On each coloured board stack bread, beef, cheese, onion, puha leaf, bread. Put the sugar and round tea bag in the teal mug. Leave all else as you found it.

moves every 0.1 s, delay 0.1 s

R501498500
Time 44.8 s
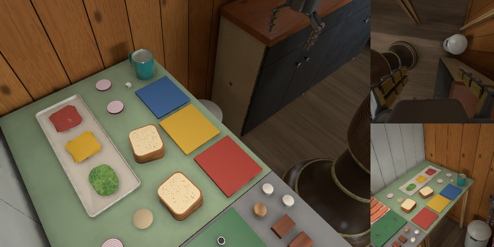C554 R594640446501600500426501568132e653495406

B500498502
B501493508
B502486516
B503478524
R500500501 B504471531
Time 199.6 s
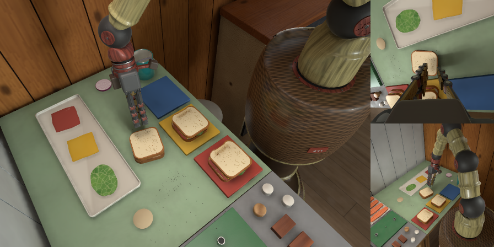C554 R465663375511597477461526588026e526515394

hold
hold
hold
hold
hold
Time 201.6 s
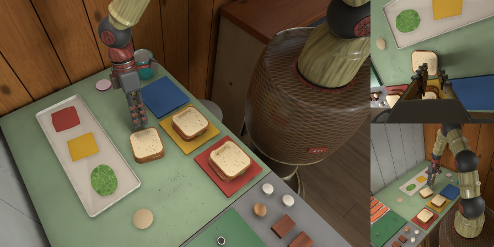C554 R465663375511597477461526588026e526515394

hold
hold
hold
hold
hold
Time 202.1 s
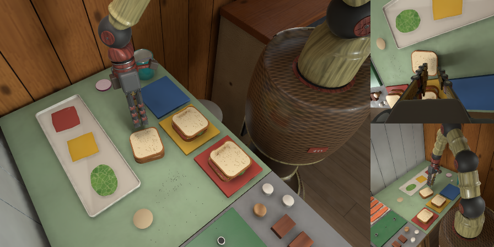C554 R465663375511597477461526588026e526515394

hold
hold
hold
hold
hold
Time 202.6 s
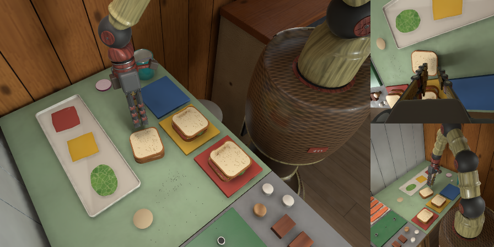C554 R465663375511597477461526588026e526515394

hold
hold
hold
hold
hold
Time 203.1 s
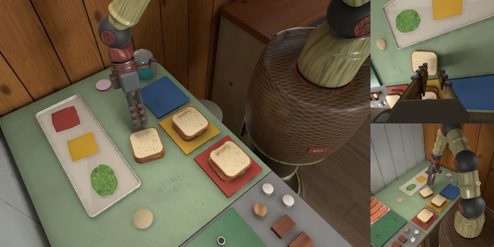C554 R465663375511597477461526588026e526515394

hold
R502502501
R502507501500501500500
R503517500500503500500
R503524500500505500500
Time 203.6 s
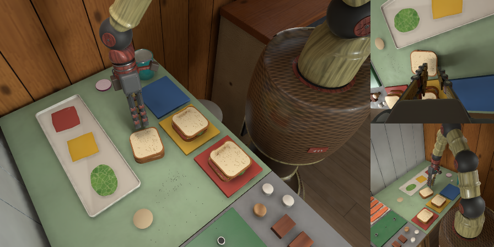C554 R466666375510597476463526589026e524517394

R503527500
R501523501500502501480
R501517501
R501510501
R501504501
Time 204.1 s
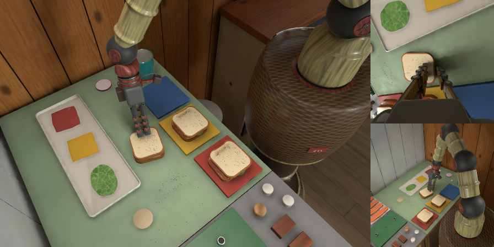C554 R466677375509597476466526591023e520524394

hold
hold
Re494502501
hold
hold
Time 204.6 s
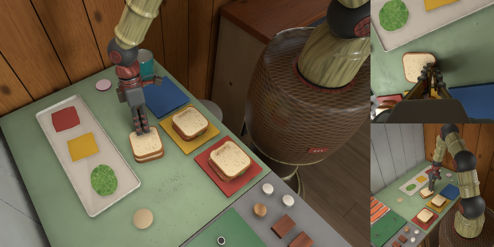C554 R466678375509597476466526590003e519524394

hold
hold
hold
hold
hold
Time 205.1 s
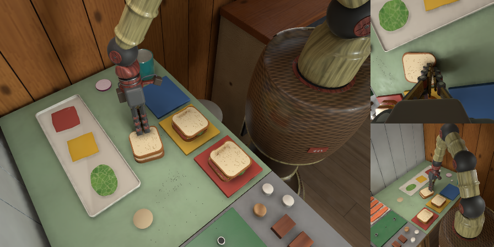C554 R466678375509597476466526590003e519524394

hold
hold
hold
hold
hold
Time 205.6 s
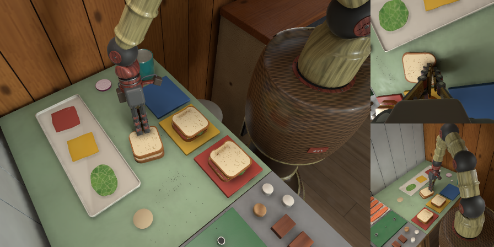C554 R466678375509597476466526590003e519524394

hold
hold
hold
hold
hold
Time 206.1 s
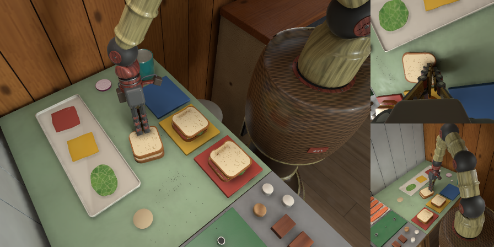C554 R466678375509597476466526590002e519524394

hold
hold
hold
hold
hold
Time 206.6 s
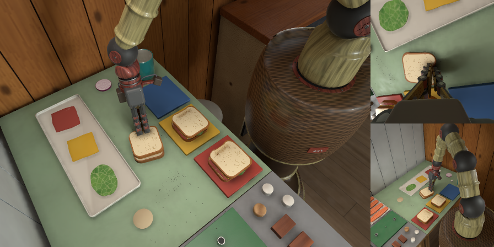C554 R466678375509597476466526590002e519524394

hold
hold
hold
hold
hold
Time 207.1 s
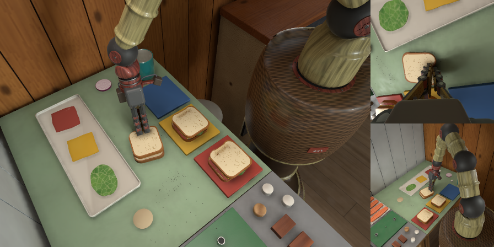C554 R466678375509597476466526590002e519524394

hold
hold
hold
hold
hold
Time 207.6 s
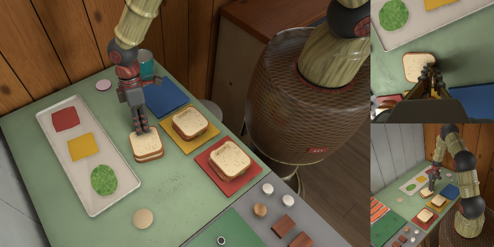C554 R466678375509597476466526590002e519524394

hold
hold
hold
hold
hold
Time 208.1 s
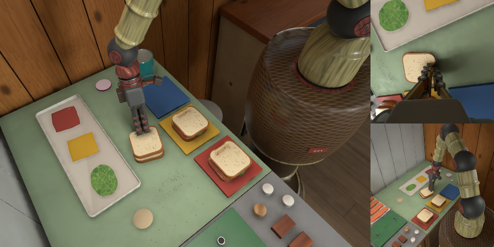C554 R466678375509597476466526590002e519524394

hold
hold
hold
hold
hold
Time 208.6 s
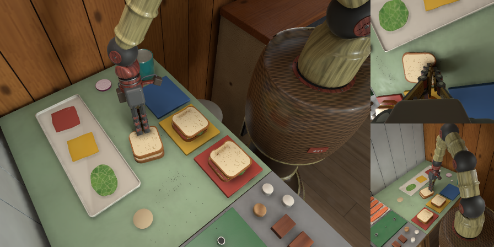C554 R466678375509597476466526590002e519524394

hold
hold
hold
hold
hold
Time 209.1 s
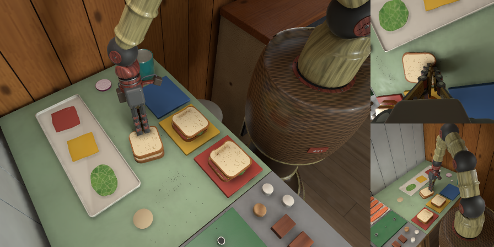C554 R466678375509597476466526590002e519524394

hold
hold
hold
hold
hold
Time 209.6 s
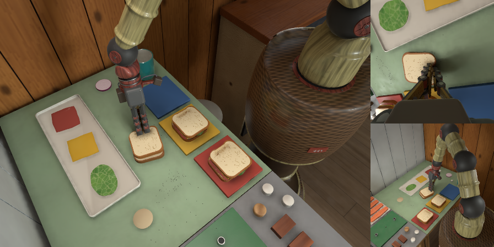C554 R466678375509597476466526590002e519524394

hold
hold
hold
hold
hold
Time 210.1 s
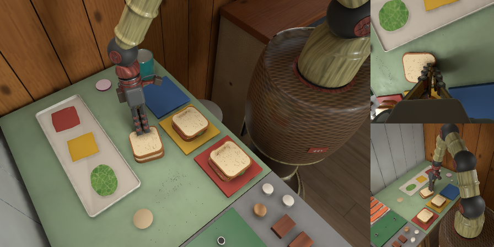C554 R466678375509597476466526590002e519524394

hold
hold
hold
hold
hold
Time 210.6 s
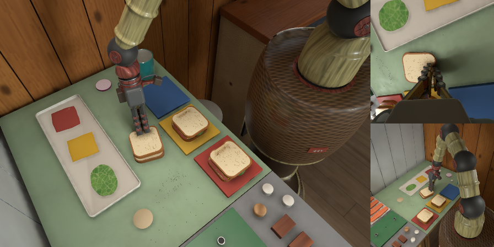C554 R466678375509597476466526590002e519524394

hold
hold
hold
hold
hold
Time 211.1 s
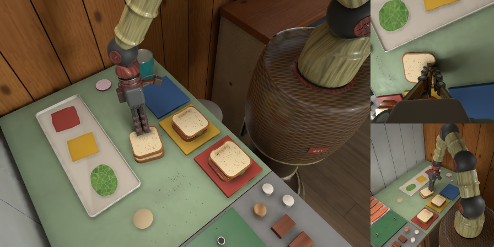C554 R466678375509597476466526590002e519524394

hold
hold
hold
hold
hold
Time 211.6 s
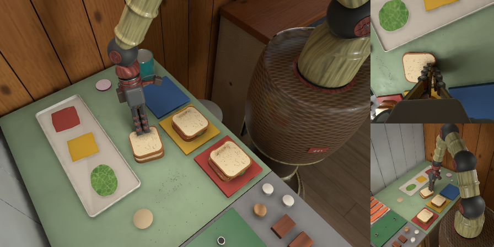C554 R466678375509597476466526590002e519524394

R501499500
hold
R502499500
hold
hold
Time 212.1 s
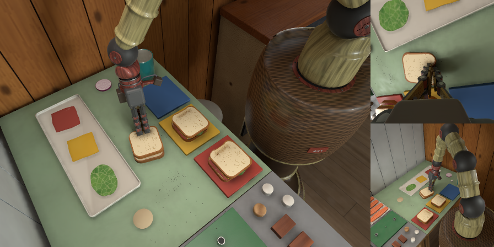C554 R466678375509597476466526590002e520524393

hold
hold
hold
hold
hold
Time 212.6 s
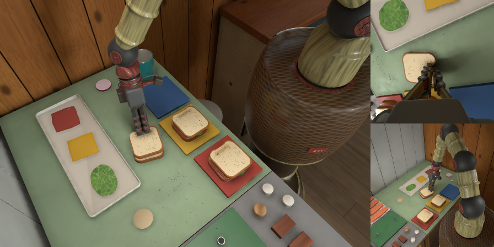C554 R466678375509597476466526590002e520524393

R501494499
R502489497
R503479493
R505471490
R506462487
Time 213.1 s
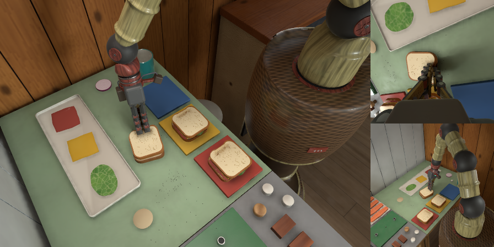C554 R467671372509597476466525591002e523519392

R507456486
R508455488499501500500
R507460495499503499500
R506473506499510499500
R504486517499516499500
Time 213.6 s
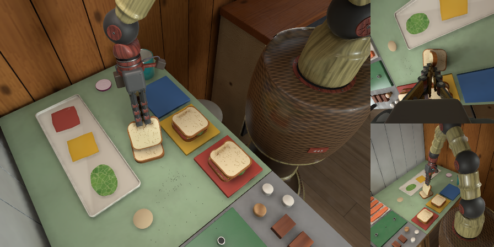C554 R470652368507597475471526592002e534506391

R505496525499520500500
R504499528500520500500
R505499529500520500500
R505500529500520500500
R505500529500520500500
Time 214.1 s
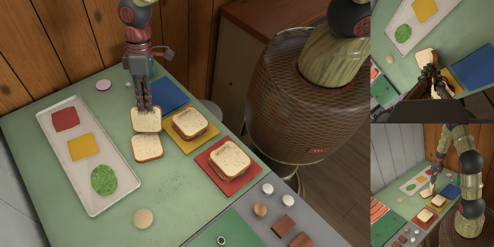C554 R472652381498596473505527596002e539503398

R504499529500520500500
R504499529500520500500
R504500529500521500500
R505500529500521500500
R505500528500520500500
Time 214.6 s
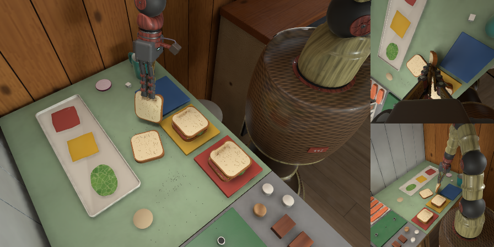C554 R474652396489596475539527588002e542501405

R505499528500520500500
R505499529500520500500
R505499528500520500500
R505500526500518500500
R504499522500516500500
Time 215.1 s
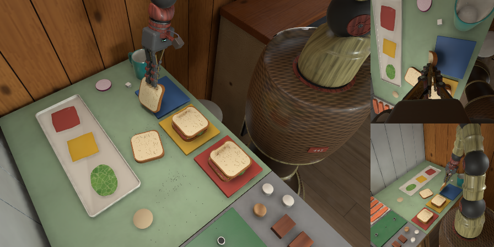C554 R476653410481596480566528570002e546499411

R503499517501513500500
R502499512501509500500
R502499507501505500500
Re496499502
hold
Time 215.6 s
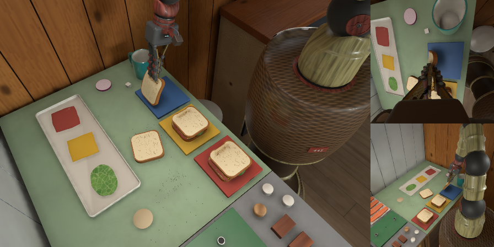C554 R476653416479596483576527560002e546499413

hold
hold
hold
hold
hold
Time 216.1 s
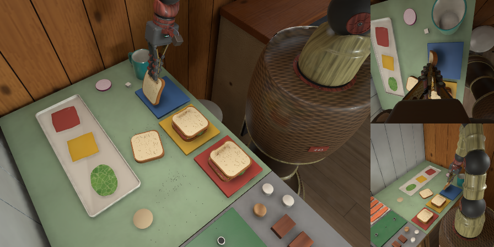C554 R476653416479596483575527560002e546498413

R501498499
hold
hold
R501499499
hold
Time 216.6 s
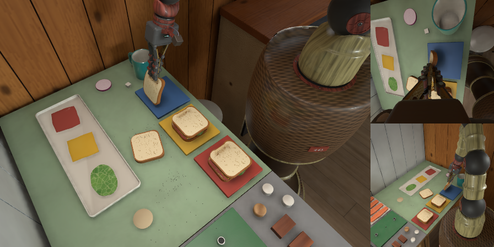C554 R476653416479596483575527560002e546498413

hold
hold
hold
R501501498499501501500
R502505498
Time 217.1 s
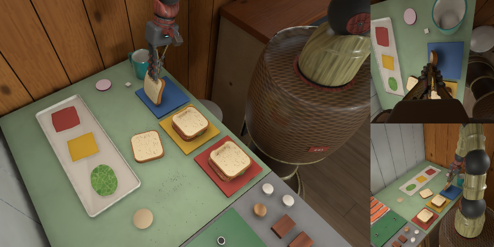C554 R476653415478596483576527559002e546499413

R507510501500501500500
R512514505
R518515509
R521515513
R521517515
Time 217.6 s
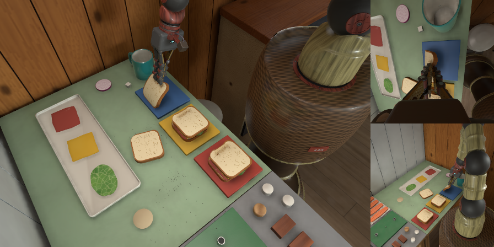C554 R482660418478596483576528559002e546502416

R519520513
R516523511
R513524509
R511525506
R508522504501500500520
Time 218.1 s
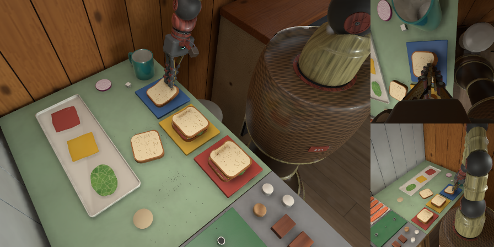C554 R489673424478596483576528559002e545511421

R505516503
R503510501
R502504500
hold
hold
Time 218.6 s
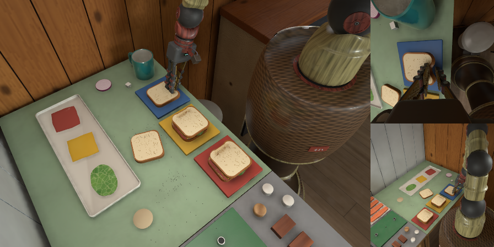C554 R491678425478596483576527559025e544515422

hold
hold
hold
hold
R501499498
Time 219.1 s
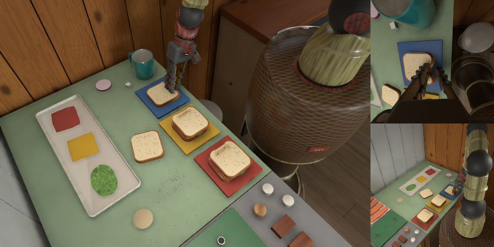C554 R491678425478596483576527559025e543515422

R502496499
R504491501
R507482504
R508475505
R503472504
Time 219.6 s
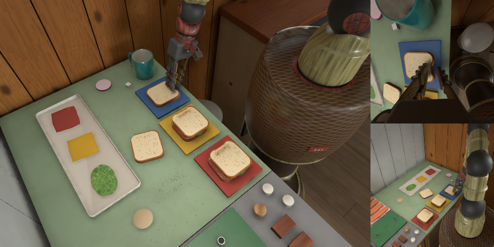C554 R493672427478596483576527559026e547510422

R494476500500501499500
R476485492501502498500
R461495485502502497500
R450500481502501496500
R447501480502501496500
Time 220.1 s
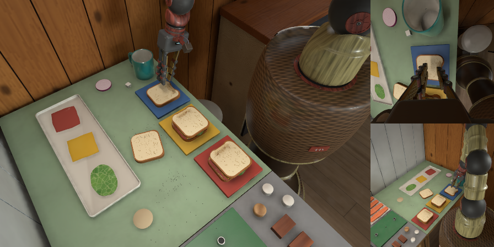C554 R479666423482597486578523558026e539507418

R447499480502502497500
R448499479503503497500
R449498479503503497500
R448499480502502497500
R447500480502502498500
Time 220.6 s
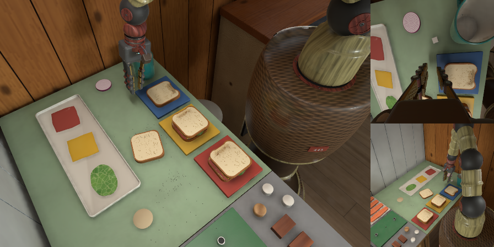C554 R452667413489599491582514556026e523515409

R447500480502502498500
R448500480502502497500
R448499481502502497500
R448500481502502497500
R448500481502502498500
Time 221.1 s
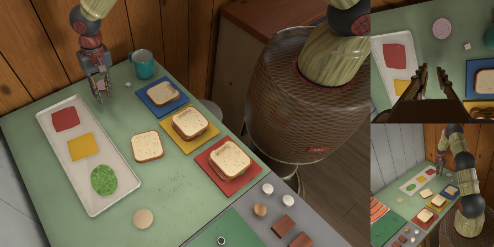C554 R425668403495600496584506554026e509532402

R450500481502502498500
R453499482502502498500
R461499485502502498500
R469500489
R480499493501500500500
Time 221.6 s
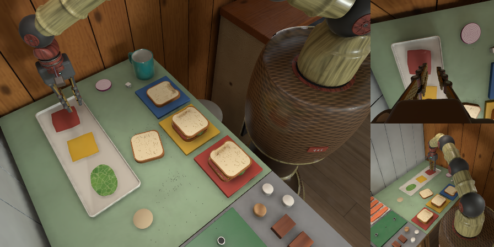C554 R401669394500600500586500551026e499556396

R489498496
R496498498
R499498500
hold
hold
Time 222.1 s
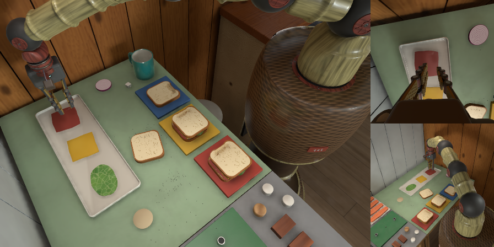C554 R398668393500600500586500551026e497561395

R501499500500501500500
hold
R502498500
hold
hold
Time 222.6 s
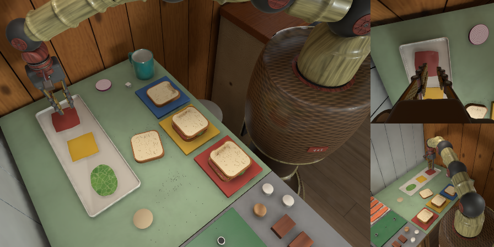C554 R398668393500600500586500550026e497561395

hold
hold
hold
hold
hold
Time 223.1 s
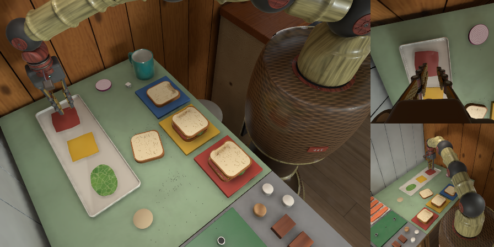C554 R398669393500600500586500550026e497561395

hold
hold
hold
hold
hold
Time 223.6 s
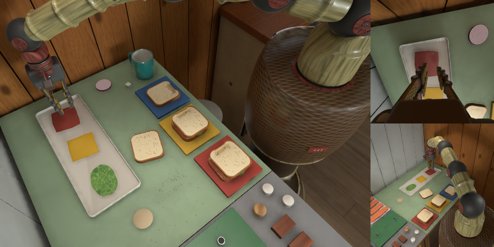C554 R398668393500600500586500550026e497561395

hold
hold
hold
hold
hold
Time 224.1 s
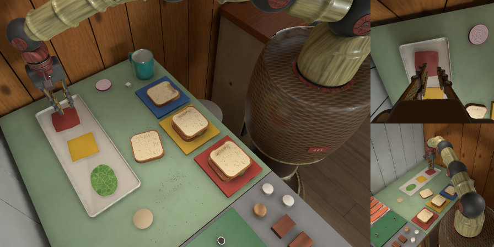C554 R398669393500600500586500550026e497561395

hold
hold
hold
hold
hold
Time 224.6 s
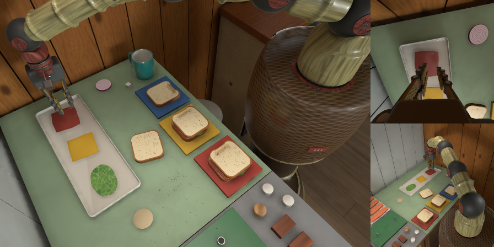C554 R398669393500600500586500550026e497561395

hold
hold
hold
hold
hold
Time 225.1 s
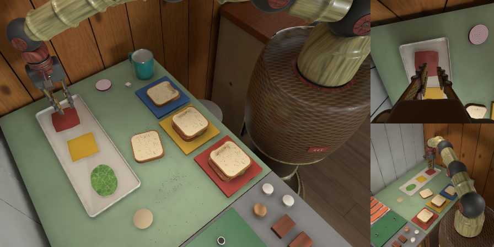C554 R398669393500600500586500550026e497561395

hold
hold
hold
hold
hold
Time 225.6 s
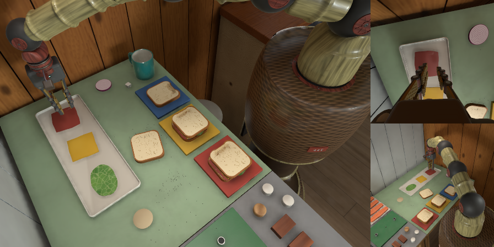C554 R398669393500600500586500550026e497561395

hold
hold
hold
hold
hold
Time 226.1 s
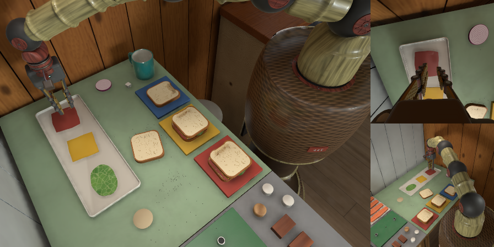C554 R398669393500600500586500550026e497561395

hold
R502502501
R502506501500501500500
R503514501500503500500
R503519501500504501500
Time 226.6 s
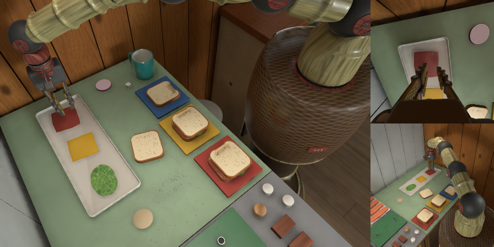C554 R398671393500600500587500549026e497563395

R504521501500503500500
R503518501500502500500
R502513501
R502508500
R502503500
